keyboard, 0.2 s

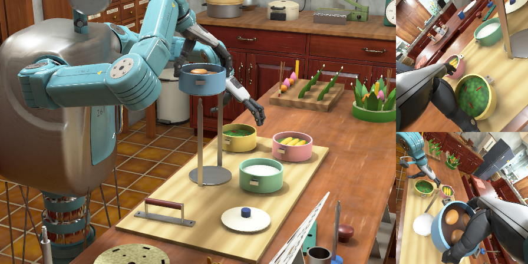R 6 411 1462, -7 100 -2, 94 7 34, 96, tips 14 -16 120, 21 115 117, 4 114 120. L 117 650 1762, -7 100 4, -86 -8 51, 96, tips 15 36 106, 21 -130 107, 4 -130 108. Base. Camera 749, 0 36 93, 100 0 0

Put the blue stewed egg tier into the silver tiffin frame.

R> d8 f1 w29 e8
